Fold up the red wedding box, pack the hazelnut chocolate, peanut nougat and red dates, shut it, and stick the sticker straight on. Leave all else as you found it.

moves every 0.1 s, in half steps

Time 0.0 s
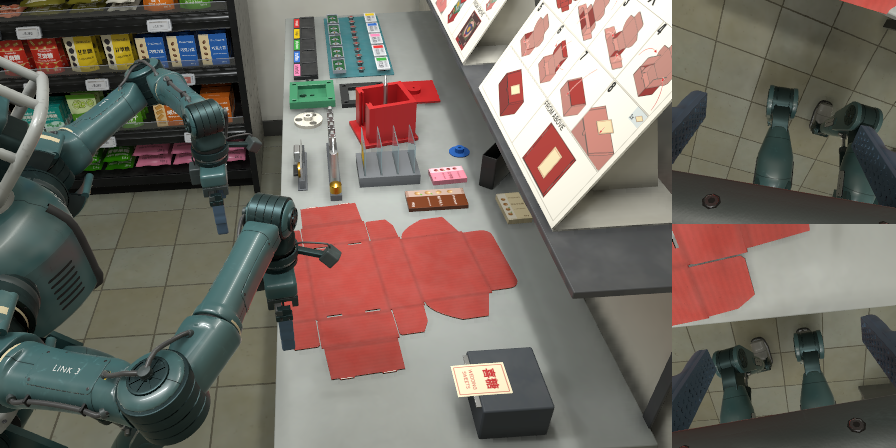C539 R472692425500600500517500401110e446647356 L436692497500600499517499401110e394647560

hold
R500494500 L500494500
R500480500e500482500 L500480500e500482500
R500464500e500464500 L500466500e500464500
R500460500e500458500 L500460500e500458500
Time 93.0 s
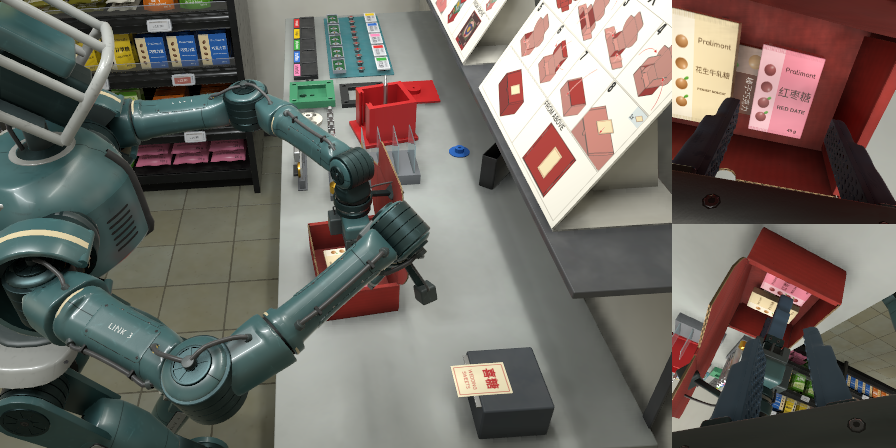C539 R511671435491580559431538438030e456649363 L501704471500600500515500401065e452646528

R544440545541550554500e518500531 L488426537492520496500
R544442548540546560500 L479430569487542492493
R544450559536538562500 L474430587485552488500
R541462566531530558500 L475430589486556486493
R525484563521518539500 L483428593487562484500e445484601
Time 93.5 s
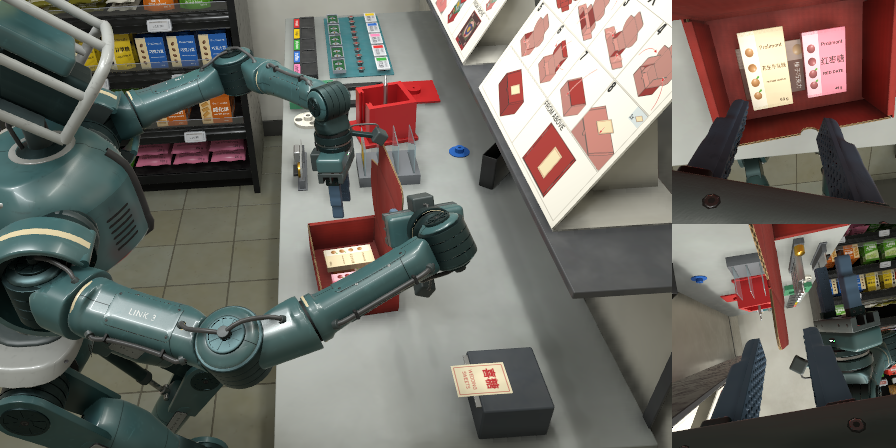C539 R524656451485543589401500483030e463650376 L496682491508599486473489404053e444639552

R507504553508506516500 L494430595487568484493
R498510530503502505500 L511434593488574482500
L526442590488578482493
L538452586487580480500
L548464579486576478493
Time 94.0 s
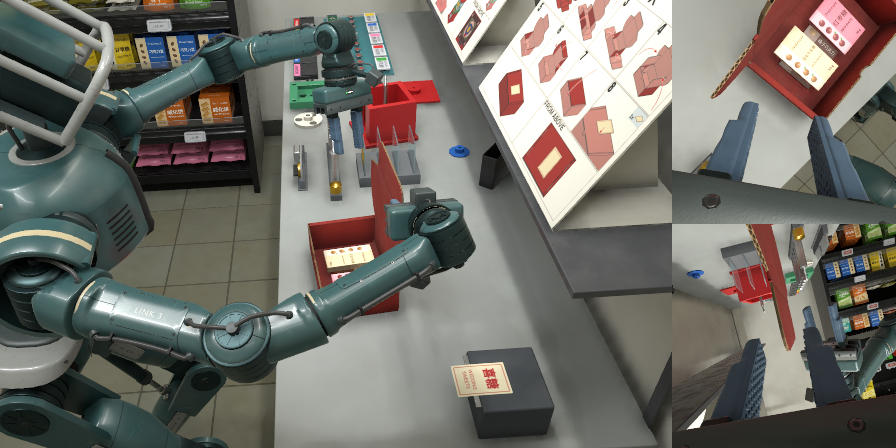C539 R524657457485540590401497485030e465653380 L503665515509594466415490448035e434639567

L556492566487572480500
L557520546488562482500
L540538517492538488500
L520544494497516495500e508516487
L508530490
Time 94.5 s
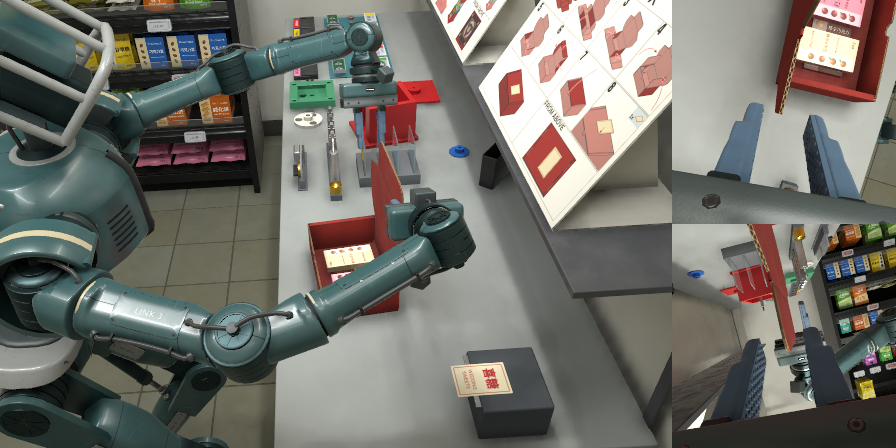C539 R524657457485540590401497485030e465653380 L513672522504590456401497484032e440643561

L502510496502500499497
L499502498502500499497
hold
hold
hold
R492512524e501502502 L504522488
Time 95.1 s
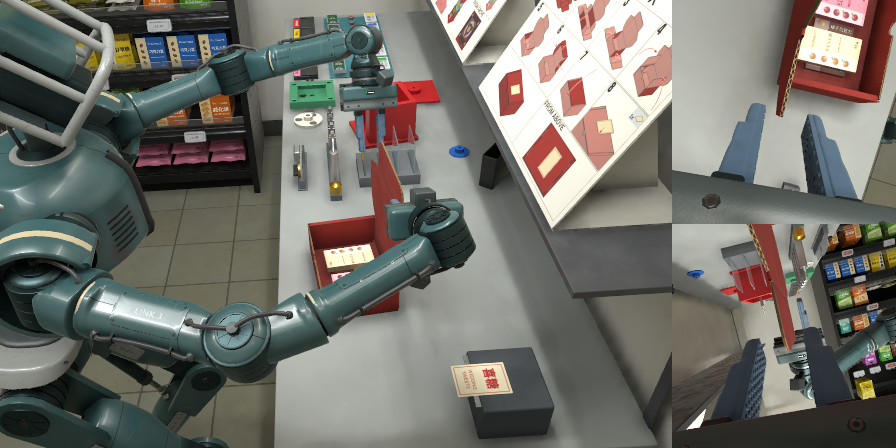C539 R524657457485540590401497485030e465653380 L513672522505590456401498484029e439643561

R486522548499500498490e501506504 L507544478500500500491
R489524548 L507546478
R494518538500500500471 L503534483500500500480
R496510522 L501518490
hold
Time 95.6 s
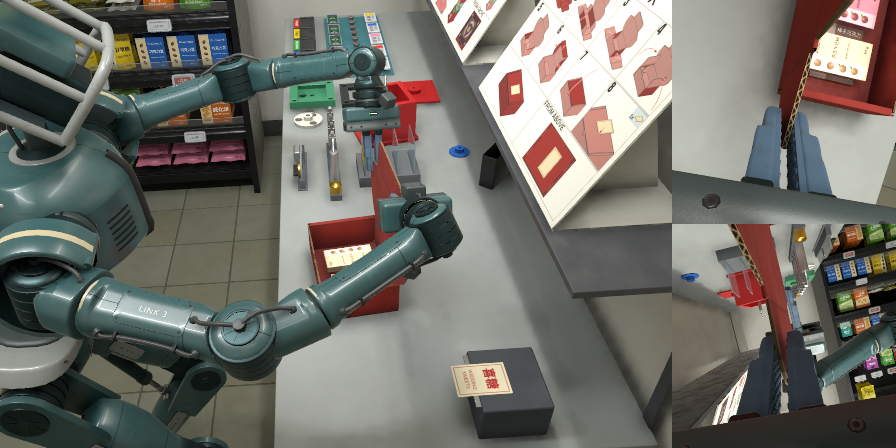C539 R522662467485541590401497485003e466655383 L514682517504590456401497484004e440648561

hold
R497500499501498497500
R492500498504498481500
R486500497508498461500
R481504496512498439500
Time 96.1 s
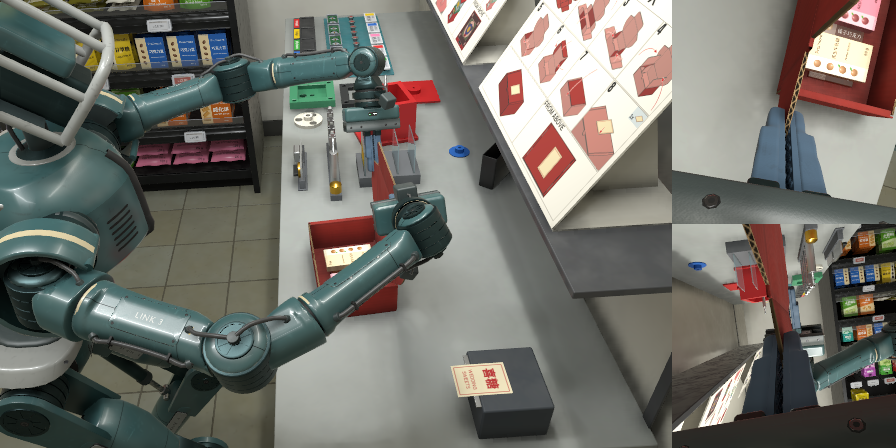C539 R521662467492541591402513486002e464657377 L514682517505590456401498485002e440648561

R478508496513498419500e465536432
R475514495516498405500e457546432
R477520494519496399500e455558443
R481524496520496396500e455576461
R485526496518498397500
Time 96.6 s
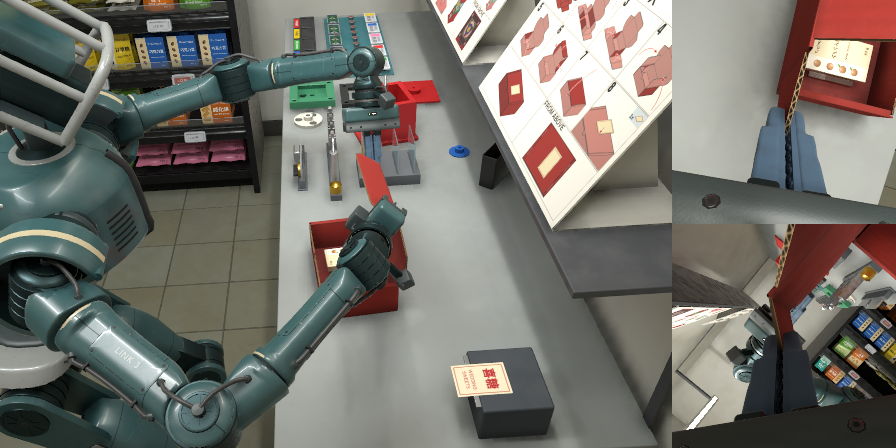C539 R515666466521521596449586493002e452671361 L514682517505590457401498485002e440648561

R492526496517498402500
R496526498514498409500
R502522499515500421500
R503520498512500432500
R503514498509500448500
